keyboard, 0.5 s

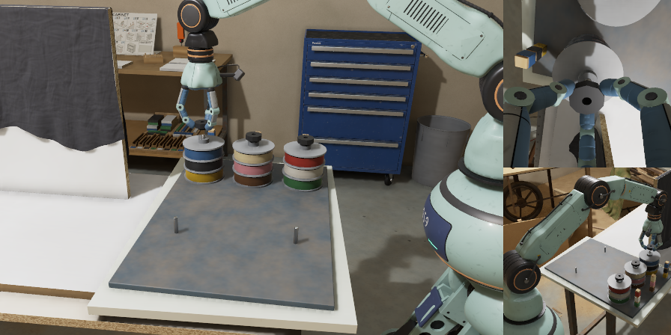R -113 344 1045, 1 100 0, -38 0 -93, 33, tips 0 -23 146, 20 12 146, -22 13 146. Base. Camera 554, 1 41 91, 100 -2 0

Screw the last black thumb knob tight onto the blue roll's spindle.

> f7 x15
